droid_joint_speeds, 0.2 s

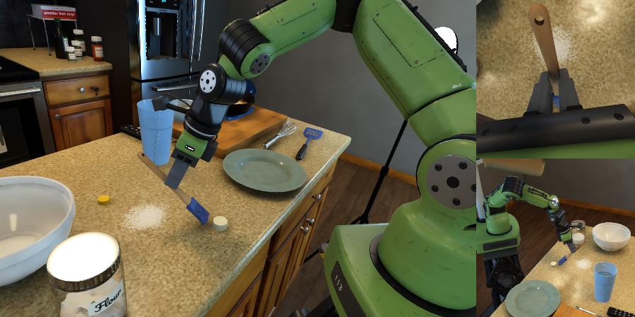R joints 78 53 59 111 34 8 141, 372 -291 111, 35 -9 -93, -26 -97 0, 15. Torso joints 340. Camera 380 218 443, -23 -85 -47, -97 19 13

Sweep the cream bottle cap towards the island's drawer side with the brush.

[-0.30, 0.02, -0.04, -0.57, 0.10, 0.24, 0.06, 1.00, 0.000]
